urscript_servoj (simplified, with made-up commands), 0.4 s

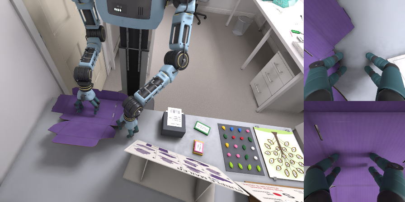R joints -14 -5 -5 105 -7 -72 -87, 405 -185 803, 32 0 -95, 0 100 0, 70, tips 19 -43 131, 19 43 131, -19 43 131, -19 -43 131. L joints 38 7 -55 58 40 -72 -90, 498 45 801, 4 -13 -99, 62 78 -8, 50, tips 18 34 131, 19 -33 131, -19 -26 130, -19 33 131. Torso joints 818. Base. Camera 860 129 1582, -59 4 -81, -8 99 10
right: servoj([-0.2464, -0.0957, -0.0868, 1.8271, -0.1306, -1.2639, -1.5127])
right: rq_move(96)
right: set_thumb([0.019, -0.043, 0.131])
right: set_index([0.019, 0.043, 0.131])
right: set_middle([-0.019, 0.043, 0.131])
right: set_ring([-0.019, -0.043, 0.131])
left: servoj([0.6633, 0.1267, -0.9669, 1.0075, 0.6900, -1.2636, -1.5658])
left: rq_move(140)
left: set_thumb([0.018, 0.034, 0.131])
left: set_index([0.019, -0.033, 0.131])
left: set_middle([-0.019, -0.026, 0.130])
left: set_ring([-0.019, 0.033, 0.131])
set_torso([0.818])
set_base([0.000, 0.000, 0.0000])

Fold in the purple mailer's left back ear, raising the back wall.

right: servoj([-0.2449, -0.0964, -0.0856, 1.8028, -0.1387, -1.2342, -1.5026])
right: rq_move(130)
right: set_thumb([0.019, -0.039, 0.131])
right: set_index([0.019, 0.039, 0.132])
right: set_middle([-0.019, 0.044, 0.131])
left: servoj([0.5767, 0.1792, -0.9640, 1.2565, 0.6021, -1.4078, -1.2392])
left: rq_move(141)
left: set_thumb([0.018, 0.033, 0.131])
left: set_middle([-0.019, -0.038, 0.132])
left: set_ring([-0.019, 0.034, 0.131])
set_torso([0.817])
set_base([0.000, 0.000, -0.0002])
